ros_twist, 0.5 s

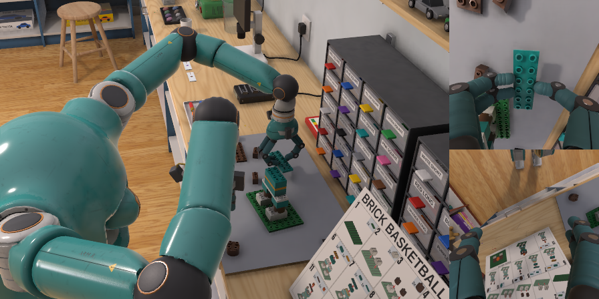R 366 -102 278, 0 1 -100, 9 100 1, 126, tips 0 -75 146, 12 74 147, -12 74 147. L 489 431 53, 1 0 -100, 91 42 1, 25, tips 0 22 129, 12 -20 130, -12 -20 130. Base. Camera 446 -827 955, -8 82 -57, 100 9 -1

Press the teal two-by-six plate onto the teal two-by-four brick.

right_twist: {linear: {x: 0.000, y: 0.000, z: 0.000}, angular: {x: 0.00, y: 0.00, z: 0.00}}
right_gripper: {position: 0.126}
right_thumb: {thumb_x: 0.000, thumb_y: 0.000, thumb_z: 0.000}
right_index: {index_x: 0.000, index_y: 0.000, index_z: 0.000}
right_middle: {middle_x: 0.000, middle_y: 0.000, middle_z: 0.000}
left_twist: {linear: {x: 0.018, y: -0.146, z: 0.179}, angular: {x: 0.00, y: 0.00, z: 0.02}}
left_gripper: {position: 0.010}
left_thumb: {thumb_x: 0.000, thumb_y: -0.008, thumb_z: -0.002}
left_index: {index_x: 0.000, index_y: 0.007, index_z: -0.001}
left_middle: {middle_x: 0.000, middle_y: 0.005, middle_z: -0.001}
cmd_vel: {linear: {x: 0.000, y: 0.000}, angular: {z: 0.000}}
